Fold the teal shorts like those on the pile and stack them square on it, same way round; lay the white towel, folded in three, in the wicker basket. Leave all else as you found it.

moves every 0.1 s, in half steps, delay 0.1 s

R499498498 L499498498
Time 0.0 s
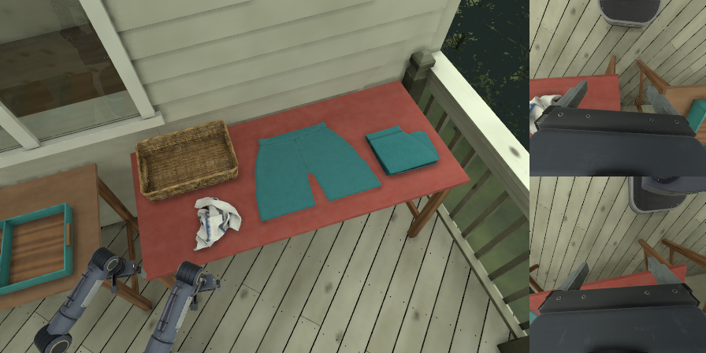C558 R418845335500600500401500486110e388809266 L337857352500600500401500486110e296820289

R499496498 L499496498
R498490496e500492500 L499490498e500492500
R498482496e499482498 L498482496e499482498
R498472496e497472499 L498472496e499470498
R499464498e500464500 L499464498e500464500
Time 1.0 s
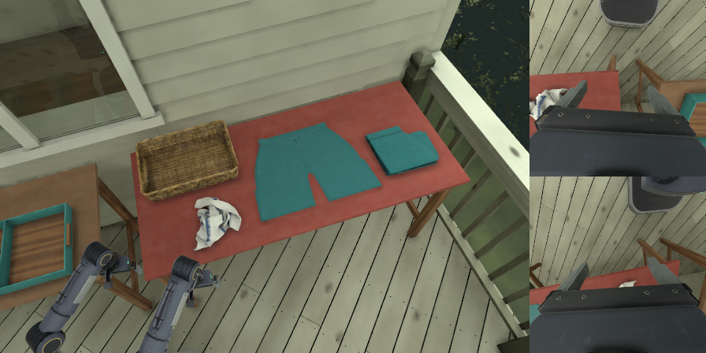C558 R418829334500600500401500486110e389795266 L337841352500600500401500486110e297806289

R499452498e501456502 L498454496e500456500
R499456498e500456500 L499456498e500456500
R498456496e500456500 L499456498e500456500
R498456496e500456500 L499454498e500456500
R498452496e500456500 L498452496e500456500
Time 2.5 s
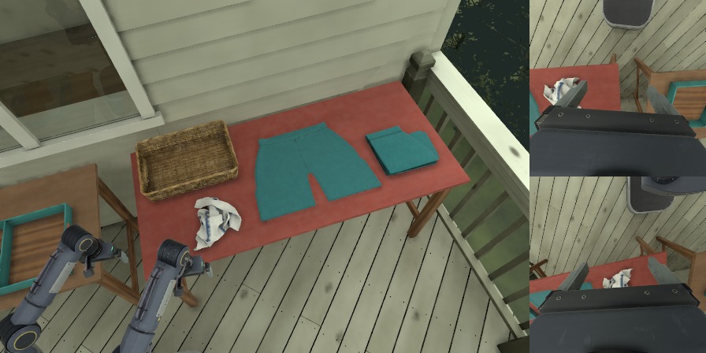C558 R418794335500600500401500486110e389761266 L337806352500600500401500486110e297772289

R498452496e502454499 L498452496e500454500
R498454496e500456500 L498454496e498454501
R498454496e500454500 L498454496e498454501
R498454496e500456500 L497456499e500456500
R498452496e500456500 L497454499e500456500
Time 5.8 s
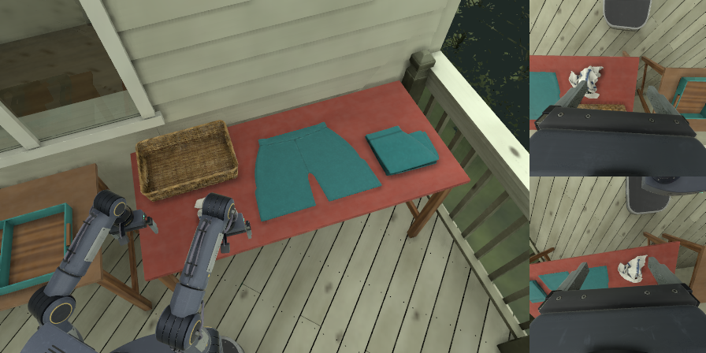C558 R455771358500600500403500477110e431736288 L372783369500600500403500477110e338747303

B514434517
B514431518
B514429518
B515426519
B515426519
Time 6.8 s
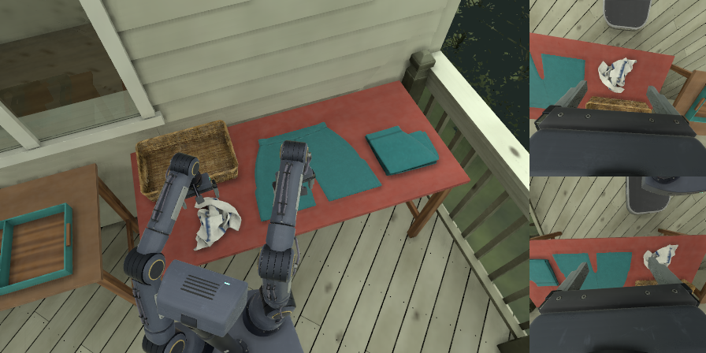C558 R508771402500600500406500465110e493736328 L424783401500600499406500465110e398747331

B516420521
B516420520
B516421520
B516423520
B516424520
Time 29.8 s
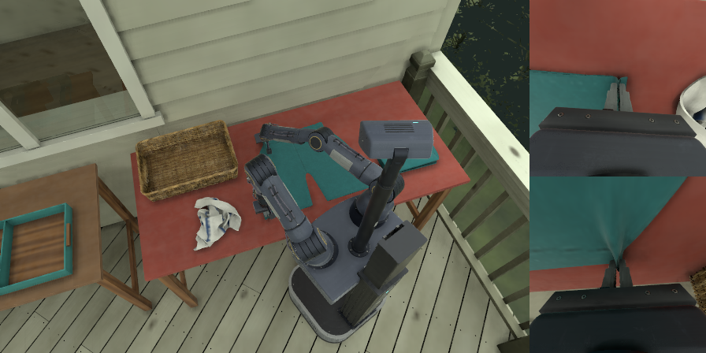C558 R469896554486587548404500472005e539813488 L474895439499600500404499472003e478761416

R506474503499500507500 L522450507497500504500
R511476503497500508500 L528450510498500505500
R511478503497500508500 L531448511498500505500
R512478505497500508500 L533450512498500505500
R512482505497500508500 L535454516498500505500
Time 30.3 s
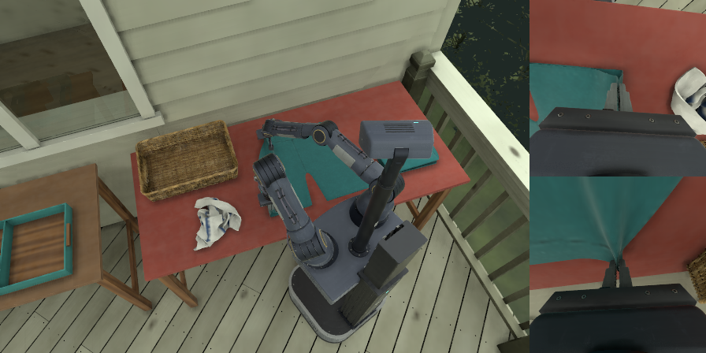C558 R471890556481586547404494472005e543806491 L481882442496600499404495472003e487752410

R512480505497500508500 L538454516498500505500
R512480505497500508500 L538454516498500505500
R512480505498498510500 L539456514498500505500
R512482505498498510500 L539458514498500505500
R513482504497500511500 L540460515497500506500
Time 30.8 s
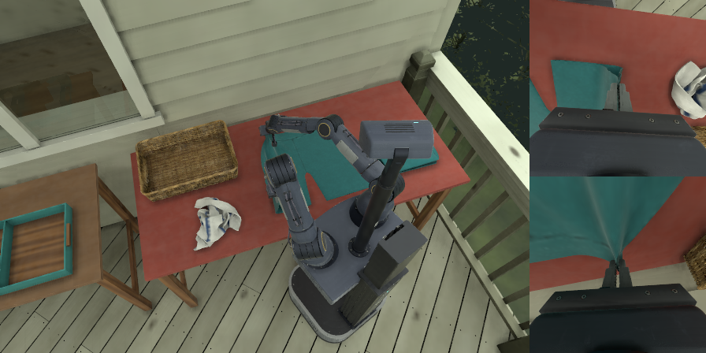C558 R474885557474586545405486472005e549799494 L490871446491600497405490472003e496746405

R513482504497500511500 L541460517497500506500
R514480506497500511500 L542460516497500506500
R516482505497500508500 L543462514498500505500
R515484503497500508500 L540466513498500505500
R513486502497500508500 L535472511498500505500
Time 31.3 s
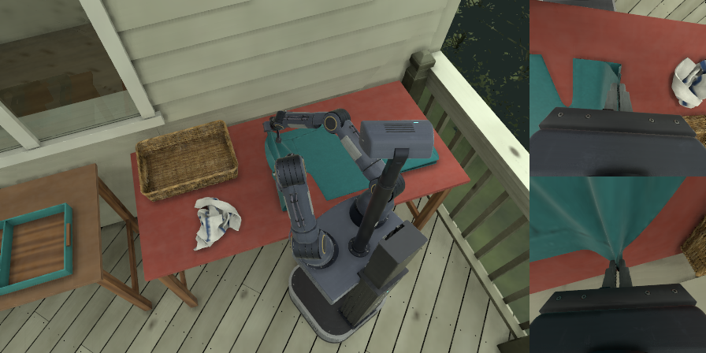C558 R477881559467584542407478472005e555794497 L501861450485599495405484472003e504743403

R511490503499500507500 L528478510
R508492503498500505500 L522486507499500503500
hold
hold
L499498498
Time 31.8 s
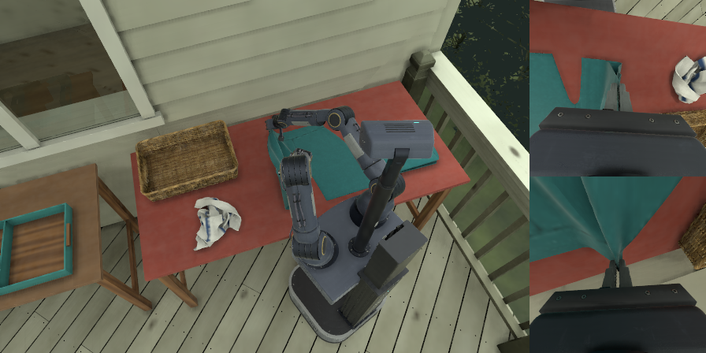C558 R479880560464584541407474473005e558793498 L505858452483598494406482472003e507742403

hold
hold
hold
hold
R499498498 L501500497
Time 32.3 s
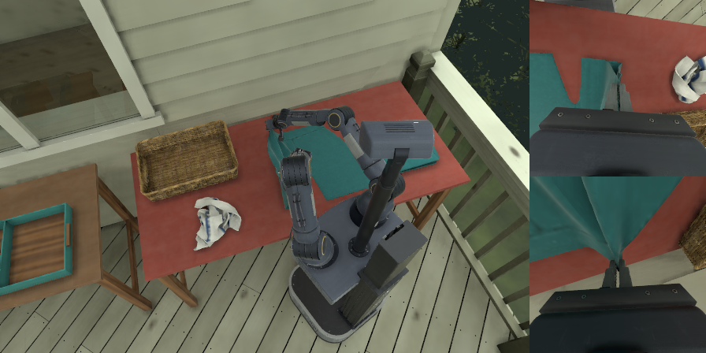C558 R479880560464584541407474473005e558793498 L505858452483598494406482472003e507742402

hold
hold
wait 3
B499497501
B496490502
B491479505
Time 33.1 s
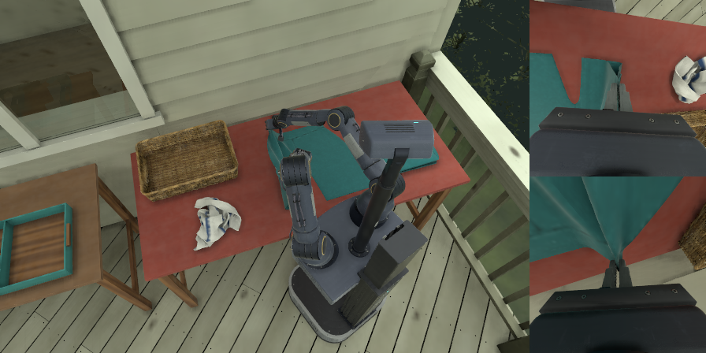C558 R479880559464584541407474472005e559793498 L505858452484598494406483472003e508742403

B486467508
B482456510
L504498500 B479448512
B477441514
B476439514
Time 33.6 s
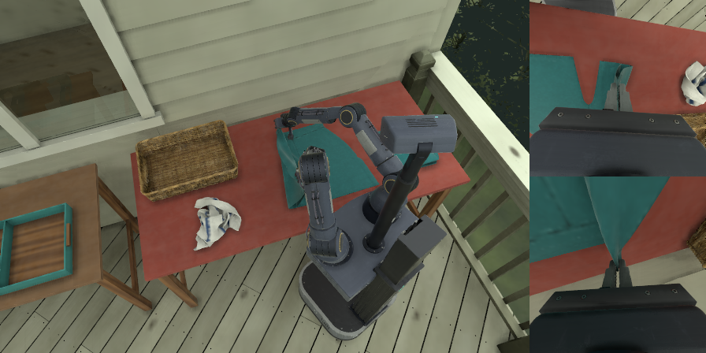C558 R495880562463584540408474469005e579793504 L525858455484598494407482469003e531742406

B475436515
B474435515
B475438515
B477444513
B481452511
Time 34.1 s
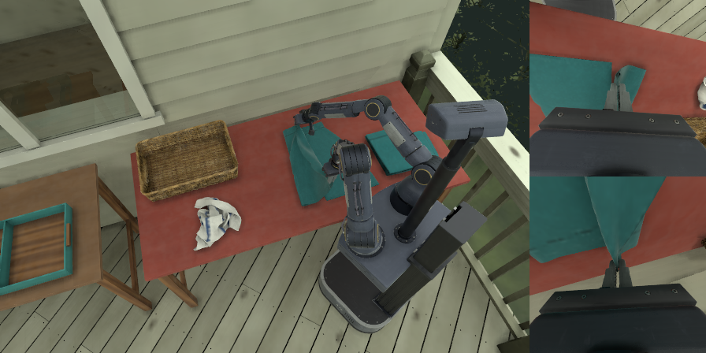C558 R519880567461584538410474465005e605793513 L555858462484598493408482464003e563742413

B485461509
B489472507
B493483504
hold
hold
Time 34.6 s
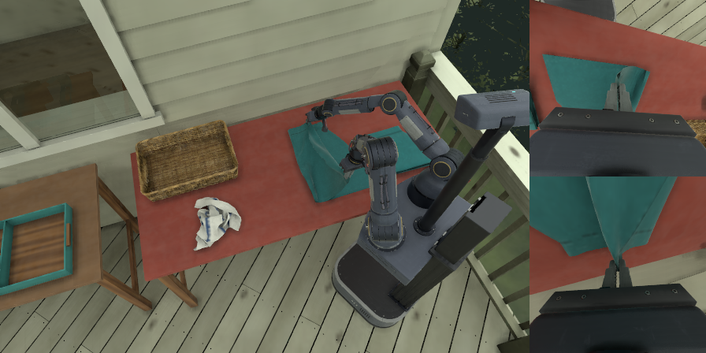C558 R531880570460584537411474463005e616793517 L569858465484598492409482462003e576742417

hold
hold
hold
hold
hold
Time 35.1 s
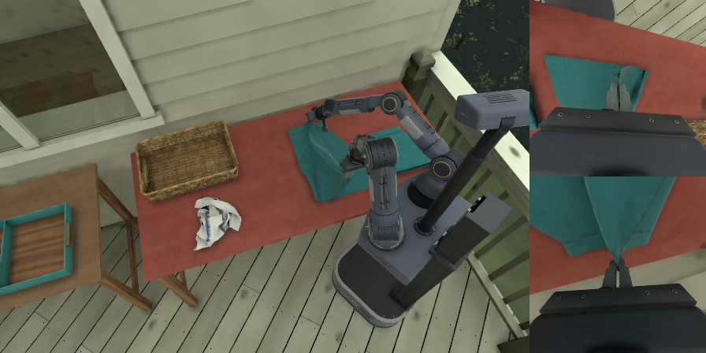C558 R530880570460584537411474463005e616793517 L569858465484598492409482462003e576742417

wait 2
R504500500 L508504503
R505500502 L517508507
R507504505502502499500 L529516512500502500500
R510506506502504499500 L537520515503504501500
R513508507502504499500 L542528516503504501500
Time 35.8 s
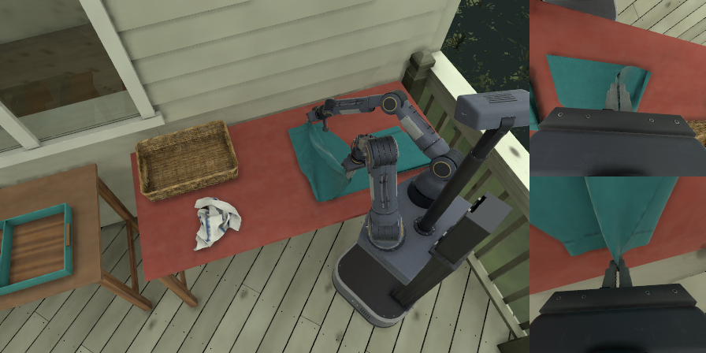C558 R531881571461584538411474463005e616793517 L572861467484598492409482463003e579744421

R514510511502504499500 L548532518502506499500
R514512511502504499500 L551536521
R512514510502506499500 L547536521502504499500
R511512508 L546538519503504501500
R511512508502504499500 L542542516502504499500
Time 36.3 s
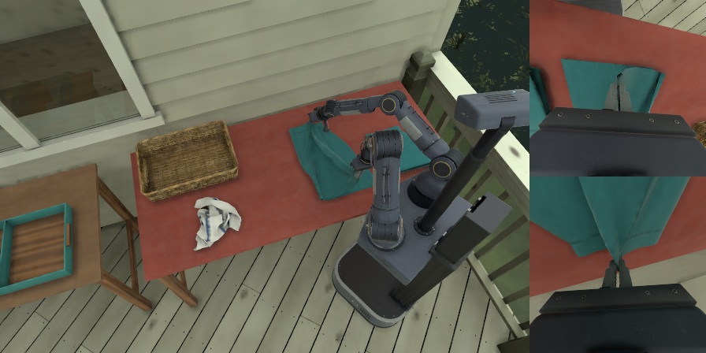C558 R534884573463584540409476466005e615794518 L583869472484598494408483466003e585747430

R513514507503504496500 L542544516502504499500
R513514507 L541546517501502497500
R512514505503502496500 L540546515501502497500
R512516505500502496500 L537548515501502497500
R509518504500502496500 L536548513
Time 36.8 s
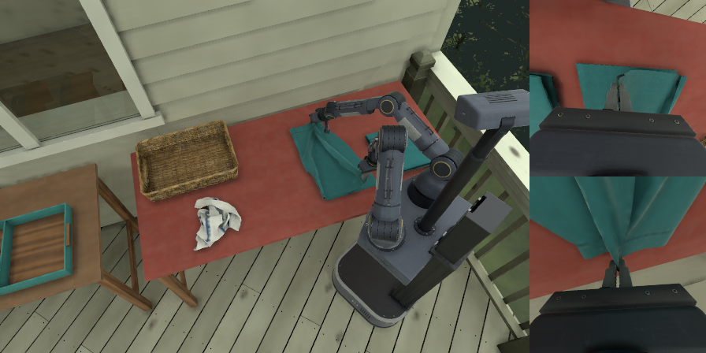C558 R538889575466584542407479469005e614797518 L595882477485599495407484468003e594757443

R510518506502502495500 L534550514501502497500
R509516504503502496500 L531548511501502497500
R507514501503502496500 L525544509
R504510500 L519532506502502499500
R504506500 L514522502
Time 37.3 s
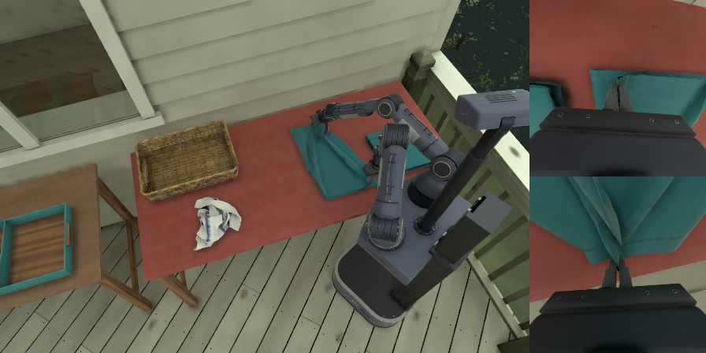C558 R540893577470585543406482470005e613799517 L602894481486599496406485470003e600766451

R503502501 L506512499
hold
hold
L501498497
R501498497500500500540 L501498497499500498540
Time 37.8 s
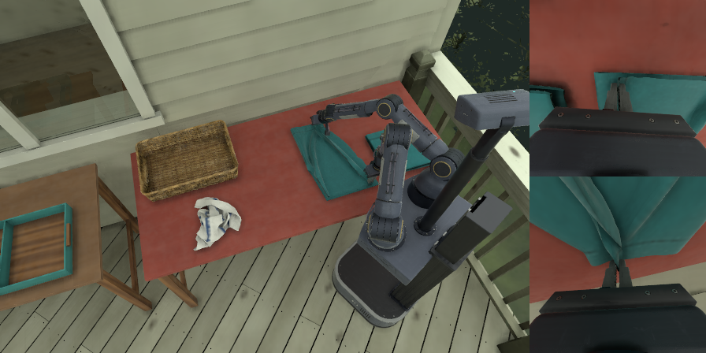C558 R540894577470585543406482470005e613800518 L603896481486599496406486470003e601767452

R501498497500500500540 L501498497499500498540
R502498499500502500540 L501498497500500500540
R499498498500502500540 L501498497500500500540
R498498496500500500531 L501500497500500500540
L499500498500500500540
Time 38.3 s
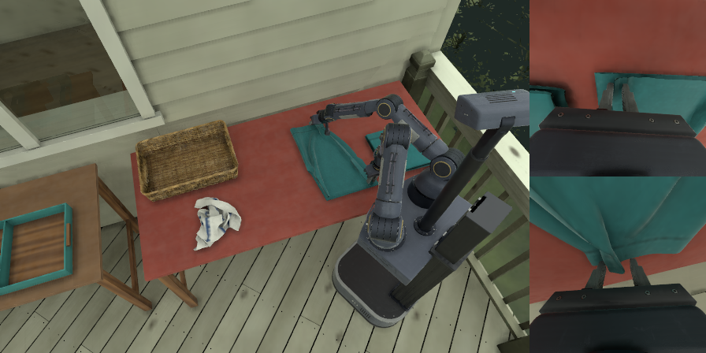C558 R540894577470585543406482471047e613800518 L603896481487599496406486470030e600767452

L499500498500500500531
L499498498
hold
R501498497
hold
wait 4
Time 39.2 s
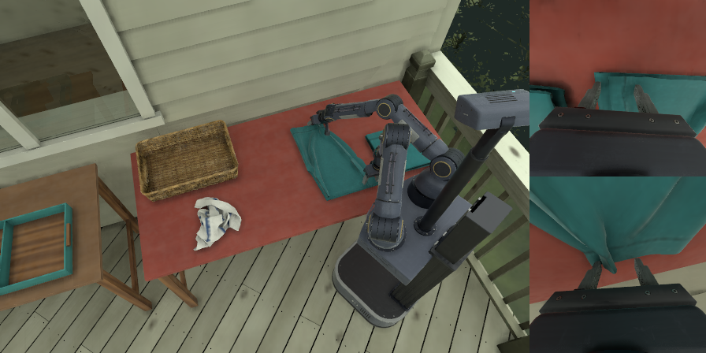C558 R540894577470585543406482471061e613800518 L603896481487599496406486470061e600767452

hold
R501498497
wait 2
R501498497503500496500 L499498498502500499460
R504496498503500492500 L496496497501500497460
R508496498503502489500 L491494496503502496460
R515496499504502487500 L488494495503502494500
R522496500507502483500 L484496495503502494466
R529496503508502480500 L481498494503502492500
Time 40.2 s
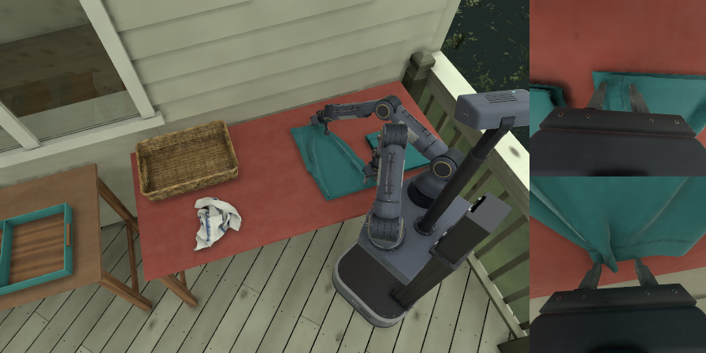C558 R542894577477586545405490471061e611800516 L602895481489599497405489471034e597766451

R539498509506502481500 L481500494503502492500
R544500511502502487500 L483502493503500492500
R550500514503500492500 L483506493503500492500
R551502512502500495500 L483510493503500492500
R544500511502500495500 L486510494503500494500
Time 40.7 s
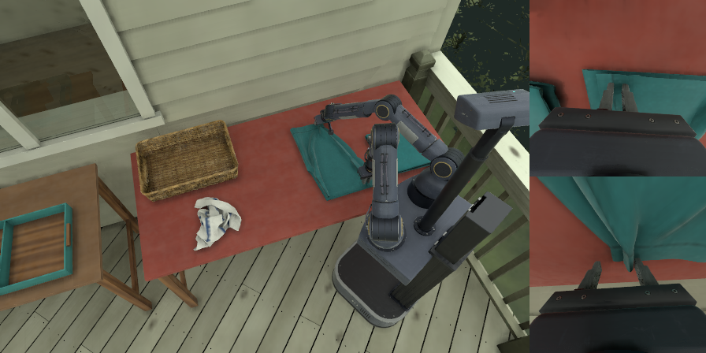C558 R553894580489586549404504472061e612796516 L597896480497600500404497472014e586766451

R532500506 L491508496502500495500
R518498504
hold
hold
hold
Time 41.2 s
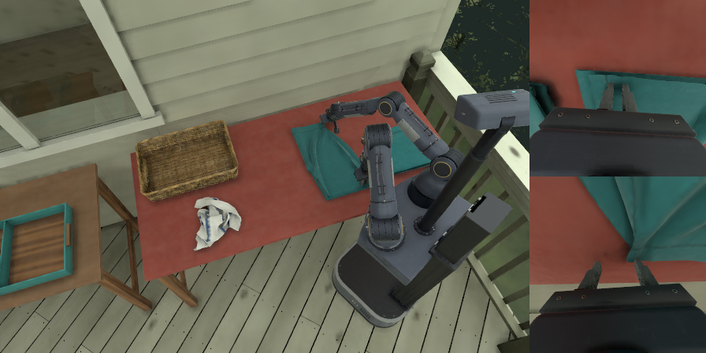C558 R558894582491586549404506472061e614795516 L595898479500600500404501472014e584766451

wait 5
L501500497
L501502497
hold
L499502498
hold
hold
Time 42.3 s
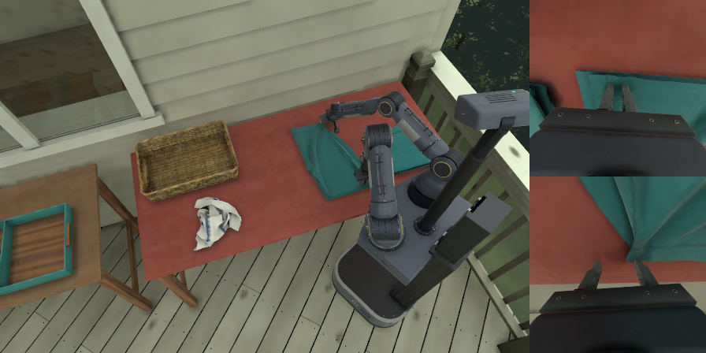C558 R558894582491586549404506472061e613795516 L595898479500600500404500472014e584767452

hold
L504500498
L507500501
L513502502
L518502504
L522502504
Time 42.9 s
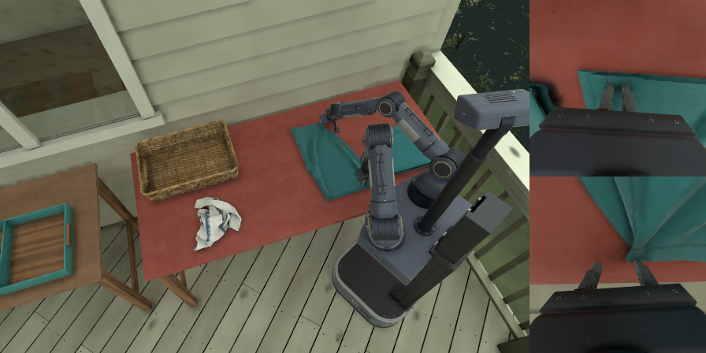C558 R558894582491586549404506472061e613795516 L597899480500600500404500472014e585767452

L522500504
L522500504
L522500504
L522500504
L522500504
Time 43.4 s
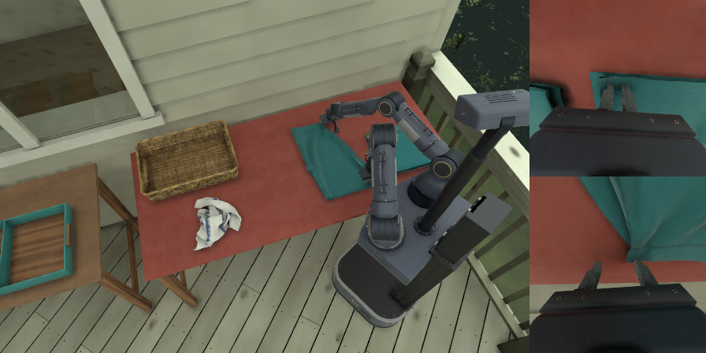C558 R558894582491586549404506472061e613795516 L603899481500600500404500472014e590768453

L522502504
L522500504
L521500505
L517500502
L512500501
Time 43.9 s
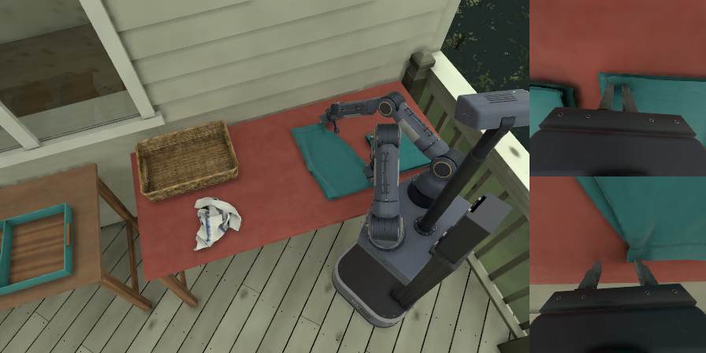C558 R558894582491586549404506472061e613795516 L608899483500600500404500472014e593769454

hold
hold
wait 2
R501486497500498500500 L499486498500502500540
R503476496500494500500 L497472499500506500540
R507466496500490500500 L493460499500510500540
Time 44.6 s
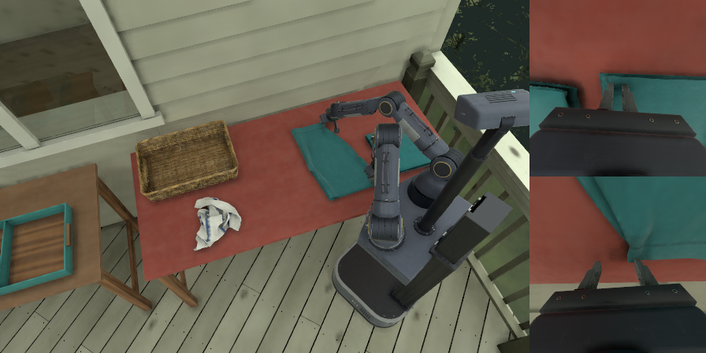C558 R558892582490587549405505470061e614793516 L608896483500600500404500473014e593767452

R511466494500486500500 L488458499500514500540
R515468490497480499500e541470517 L481462503503522501540
R518474486495474498500 L473470505503526501532
R525476483495470498500 L461474507503530501500
R526480477495470498500 L454478506504530500500
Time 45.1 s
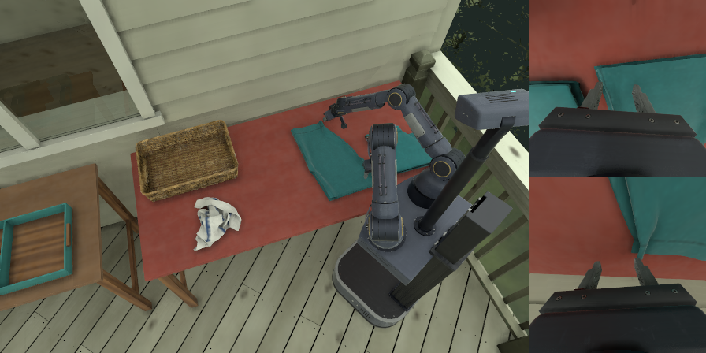C558 R561886580482588545411505455061e622787519 L604888484500600502401500490054e587762448

R525480471495470498500 L447480507504530498500
R529482469494470497500 L442480510504530498500
R530484466494470497500 L438484510504528500500
R533488463494472497500 L436486511504528500500
R532490461495472498500 L436488511503528501500
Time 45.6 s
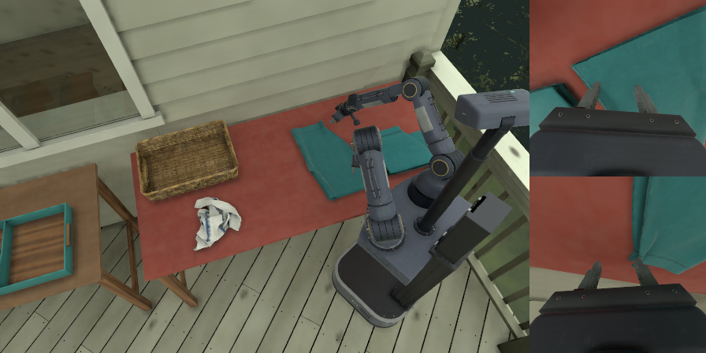C558 R569882573474590535426504433061e636779522 L589884487502600505401501516062e572760444

R531490459495472498500 L432490513503530501500
R531492459495470498500 L434492512504530500500
R530494458494470497500 L434494512504530500500
R528496458494470497500 L438496514504530500500
R525498458495470498500 L442498514504530498500
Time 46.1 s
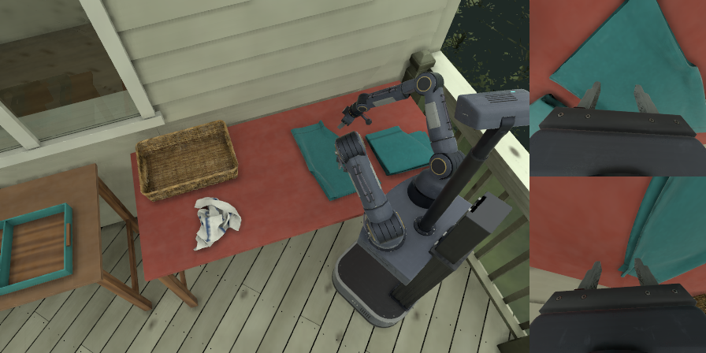C558 R576880563468592523446502416061e649776524 L572882491503600507409500542062e557763439

R524498460496470497500 L447498512504528498500
R524500458498470496500 L447500512504528498500
R524502458498472496500 L448500513504530498500
R524504456499470498500 L447502516504530498500
R523504454499470498500 L449502515502530499500
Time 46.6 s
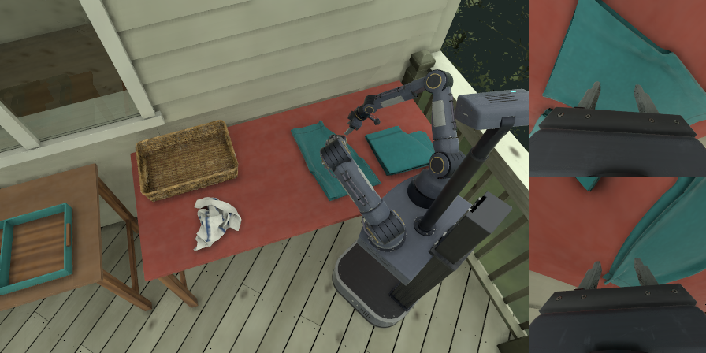C558 R583881552466593511472501404061e660775526 L557882496508599508425500566062e542770434

R523504454501470497500 L451504514501528497500
R525506453500470496500e528510506 L447506516503530496500
R523508452498470496500e526512507 L449508515503530496500
R523512452498472496500e521510505 L452508516504530498500
R523512450499470498500 L452508516504530498500
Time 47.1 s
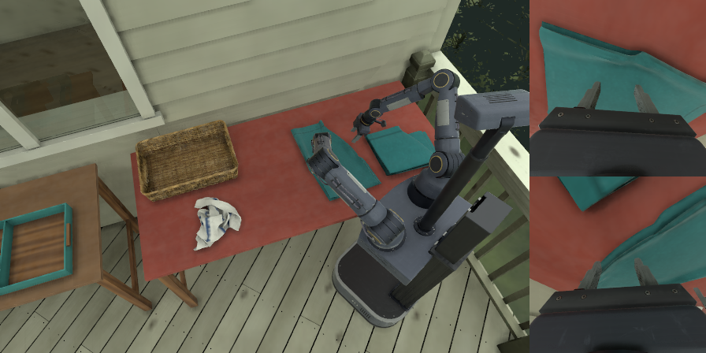C558 R589883540467594501498501400061e666776527 L544884500513599507445501583062e532780432

R523512450501470497500 L452510516504528498500
R523514450501472497500 L453512518502528499500
R518514452499474498500 L457512518502526499500
R516512458499476498500 L463510515502524499500
R514510466499482498500 L472508510502518499500
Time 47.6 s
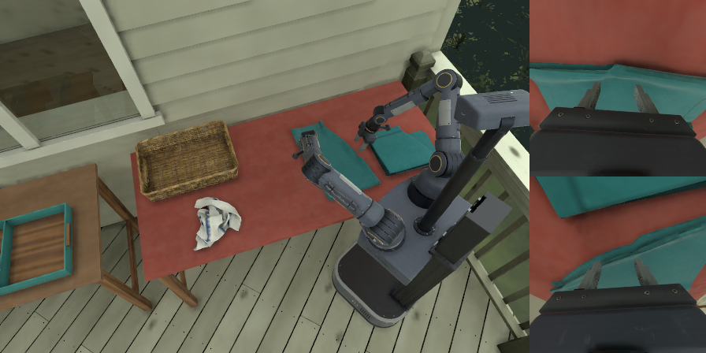C558 R594886528469595493523501403061e669777527 L533887505516599505466500594062e527790434

R509506475499488498500 L480506506502512499500
R506504486499494498500 L490504503
hold
hold
hold
R497508499500492500500 L501506497
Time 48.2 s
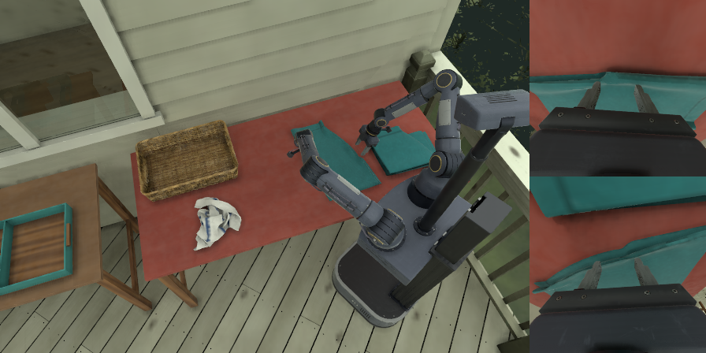C558 R595888525471595491528500404061e669778527 L530888506517599505472500596062e527793434

R495518498500486500500 L503516496500498500500
R494524497500482500500 L503522496500496500500
R492522497501482502500 L505522497
R492522497501482502500 L505520497502496499500
R495522498500482500500 L505520497
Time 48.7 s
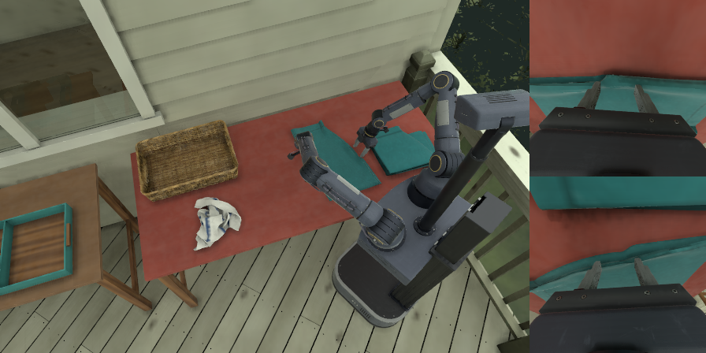C558 R593893525471595488540500408061e668785531 L531892506516598505470500595062e526795435

R495522498502482499500 L503520496500496500500
R495522498500482500500 L503520496
R496514497500488500500 L503512496501498502500
hold
hold
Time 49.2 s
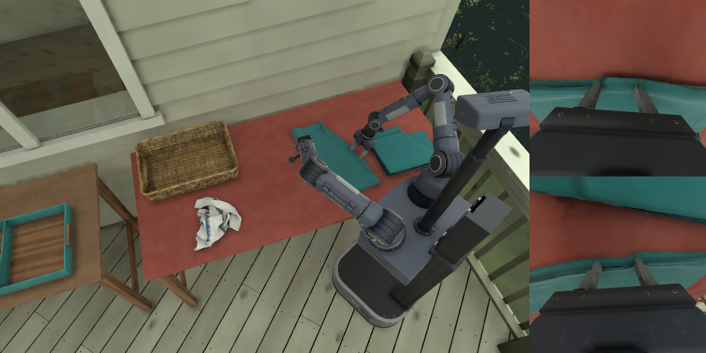C558 R592898525474595484552500415061e667790533 L531897506516598506467500595062e526797436

hold
hold
R499500498 L502502499
R499502498 L502506499
R499504498 L502506499
R499504498 L502506499
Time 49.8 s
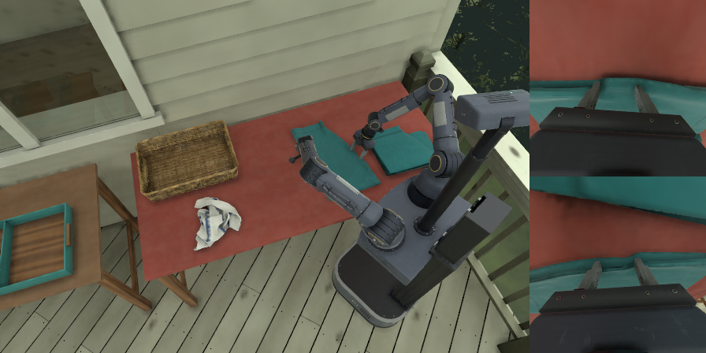C558 R592898525474595484552500415061e667790533 L532898506516599506467499594062e526797436

L502506499
R499502498 L502506499
L502506499
R501502497
R501502497
L503506496
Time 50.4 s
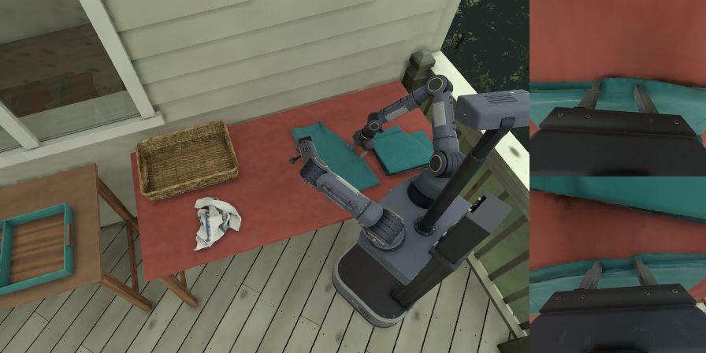C558 R592899525473595484552500415061e666791534 L532899506516599507467499594061e526798437

R498502496 L503506496499500498500
R498504496
L503504496
hold
R501502497
L503506496
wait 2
R501502497500500500490 L503506496497500499490
R501504497500500500490 L503504496497500499490
